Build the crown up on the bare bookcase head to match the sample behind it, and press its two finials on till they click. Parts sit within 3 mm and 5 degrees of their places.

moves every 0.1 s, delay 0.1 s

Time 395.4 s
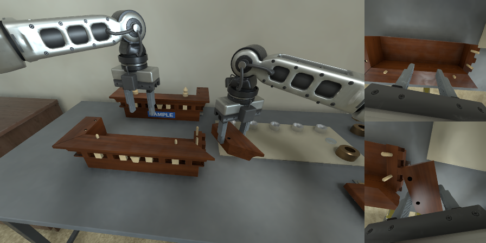C534 R528576342500600500598500521059e580532296 L468564353500600500597500475052e415515304 E506534

R465489512501522501500
R475496508501515501500
R485502505500509500500
R493505503500504500500
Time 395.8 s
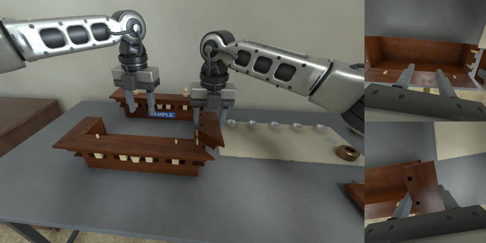C534 R515573346500600500600500492059e568530300 L468564353500600500597500475052e415515304 E506534

R498505501
hold
R501501500
hold
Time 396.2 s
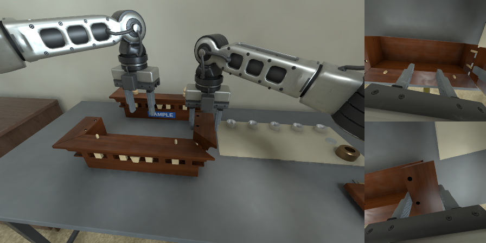C534 R514574347500600500599500490059e568531300 L468564353500600500597500475052e415515304 E506534

hold
hold
R501501500500501500500
R501504501
R501505501
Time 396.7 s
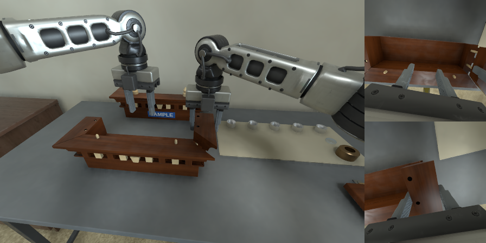C534 R514575347500600500599500489059e568531300 L468564353500600500597500475052e415515304 E506534

R500505501
R500505500
R500505500
R500505500
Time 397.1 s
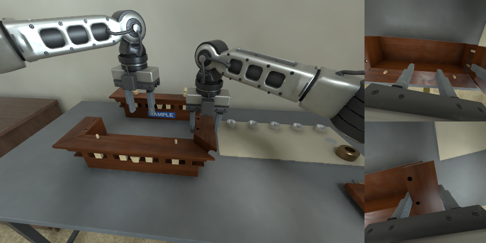C534 R514578347500600500599500489059e568533300 L468564353500600500597500475052e415515304 E506534

R500505500
R500506500
R500506500
R500505500
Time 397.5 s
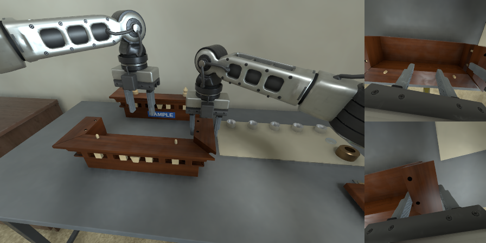C534 R514581347500600500599500489059e568534300 L468564353500600500597500475052e415515304 E506534

R500505500500500499500
R500505500
R500505500
R500505500
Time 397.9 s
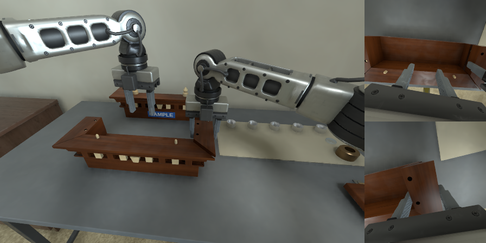C534 R514583347501600500599499489059e568535300 L468564353500600500597500475052e415515304 E506534

R500505500
R500505500
R500504500
hold
